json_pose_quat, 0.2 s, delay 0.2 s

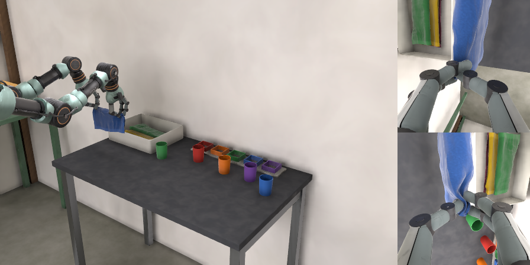R 731 -94 211, 33 13 -94, 94 -1 33, 1, tips 0 -8 143, 12 7 148, -12 12 143. L 730 86 211, 33 -13 -94, -94 0 -33, 0, tips 0 -6 141, 12 4 143, -12 -16 144. Base. Camera -446 -1450 844, 73 56 -38, 61 -80 -1
{"right": {"position": [0.731, -0.094, 0.211], "rotation": [0.074, 0.690, 0.701, 0.163], "gripper": 0.001, "thumb": [0.000, -0.008, 0.143], "index": [0.012, 0.007, 0.148], "middle": [-0.012, 0.012, 0.143]}, "left": {"position": [0.730, 0.086, 0.211], "rotation": [0.072, -0.688, 0.703, -0.163], "gripper": 0.000, "thumb": [0.000, -0.006, 0.141], "index": [0.012, 0.004, 0.143], "middle": [-0.012, -0.016, 0.144]}, "base": [0.000, 0.000, 0.000]}

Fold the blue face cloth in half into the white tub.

{"right": {"position": [0.748, -0.094, 0.222], "rotation": [0.088, 0.683, 0.702, 0.183], "gripper": 0.000, "thumb": [0.000, 0.017, 0.128], "index": [0.012, -0.022, 0.132], "middle": [-0.012, 0.000, 0.138]}, "left": {"position": [0.747, 0.087, 0.221], "rotation": [0.085, -0.685, 0.701, -0.180], "thumb": [0.000, -0.024, 0.126], "index": [0.012, 0.020, 0.133], "middle": [-0.012, -0.001, 0.138]}}
